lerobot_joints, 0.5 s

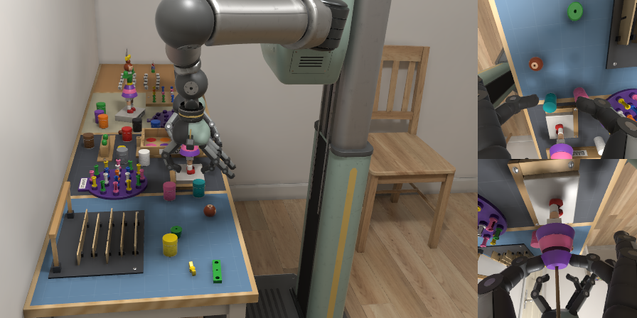R joints 84 43 -116 133 -32 -17 -17, 328 -2 117, 0 59 -81, -100 0 0, 29, tips 0 -25 129, 23 84 143, 0 22 130, -23 78 145. L joints 100 36 -121 136 -66 -12 -5, 337 165 113, -1 0 -100, 98 -18 -1, 48, tips 0 34 129, 23 -101 130, 0 -32 130, -23 -102 129. Torso joints 791. Base. Camera 421 1310 723, -16 -88 -44, -99 15 5
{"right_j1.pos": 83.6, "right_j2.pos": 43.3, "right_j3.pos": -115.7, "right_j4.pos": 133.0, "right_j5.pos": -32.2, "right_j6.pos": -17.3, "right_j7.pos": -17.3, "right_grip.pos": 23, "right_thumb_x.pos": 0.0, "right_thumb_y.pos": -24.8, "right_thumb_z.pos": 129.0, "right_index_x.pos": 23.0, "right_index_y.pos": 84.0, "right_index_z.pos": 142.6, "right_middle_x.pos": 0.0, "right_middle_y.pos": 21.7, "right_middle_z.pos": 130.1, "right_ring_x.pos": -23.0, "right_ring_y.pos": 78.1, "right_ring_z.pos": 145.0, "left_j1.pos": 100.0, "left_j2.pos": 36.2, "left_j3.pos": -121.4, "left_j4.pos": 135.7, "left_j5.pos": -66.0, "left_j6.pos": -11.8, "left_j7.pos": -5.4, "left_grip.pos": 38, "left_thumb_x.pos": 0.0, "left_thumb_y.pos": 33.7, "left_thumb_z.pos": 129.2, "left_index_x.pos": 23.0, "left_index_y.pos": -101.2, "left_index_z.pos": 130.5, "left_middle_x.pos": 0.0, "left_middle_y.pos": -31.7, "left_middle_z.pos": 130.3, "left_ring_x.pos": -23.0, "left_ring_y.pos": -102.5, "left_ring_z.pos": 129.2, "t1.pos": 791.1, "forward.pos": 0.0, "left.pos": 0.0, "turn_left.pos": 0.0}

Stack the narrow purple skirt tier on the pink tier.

{"right_j1.pos": 83.6, "right_j2.pos": 43.2, "right_j3.pos": -115.7, "right_j4.pos": 133.0, "right_j5.pos": -32.3, "right_j6.pos": -17.2, "right_j7.pos": -17.2, "right_grip.pos": 26, "right_thumb_x.pos": 0.0, "right_thumb_y.pos": -28.5, "right_thumb_z.pos": 129.2, "right_index_x.pos": 23.0, "right_index_y.pos": 84.9, "right_index_z.pos": 141.5, "right_middle_x.pos": 0.0, "right_middle_y.pos": 24.6, "right_middle_z.pos": 130.2, "right_ring_x.pos": -23.0, "right_ring_y.pos": 78.6, "right_ring_z.pos": 144.8, "left_j1.pos": 100.0, "left_j2.pos": 36.2, "left_j3.pos": -121.4, "left_j4.pos": 135.7, "left_j5.pos": -66.0, "left_j6.pos": -11.8, "left_j7.pos": -5.4, "left_grip.pos": 38, "left_thumb_x.pos": 0.0, "left_thumb_y.pos": 34.2, "left_thumb_z.pos": 129.3, "left_index_x.pos": 23.0, "left_index_y.pos": -101.9, "left_index_z.pos": 129.3, "left_middle_x.pos": 0.0, "left_middle_y.pos": -31.8, "left_middle_z.pos": 130.3, "left_ring_x.pos": -23.0, "left_ring_y.pos": -102.4, "left_ring_z.pos": 129.2, "t1.pos": 791.0, "forward.pos": 0.1, "left.pos": 0.1, "turn_left.pos": 0.0}
